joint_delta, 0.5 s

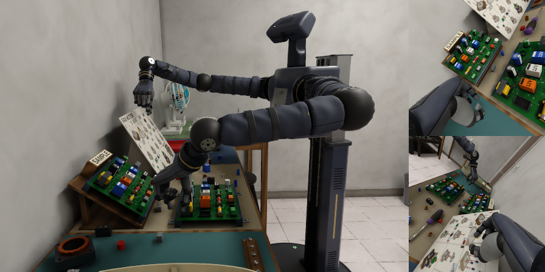R joints 95 24 -74 55 111 -82 -47, 646 -101 263, 0 0 -100, 18 98 0, 8, tips 15 31 124, 15 63 126, 7 44 74, -10 40 66, -21 39 59. L joints 86 71 -94 80 113 -51 -40, 574 423 84, 0 -1 -100, -77 63 0, 11, tips 15 -29 124, 15 -65 125, 7 -43 75, -10 -40 66, -21 -39 60. Torso joints 633. Base. Camera 594 1064 401, -15 -97 -21, -99 16 -3

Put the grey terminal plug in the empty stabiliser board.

Rt500500500i500500500m500500501r500500501l500500500 L518463439475370599761501t500500500i500500500m500500500r500500500l500500500 B500500500
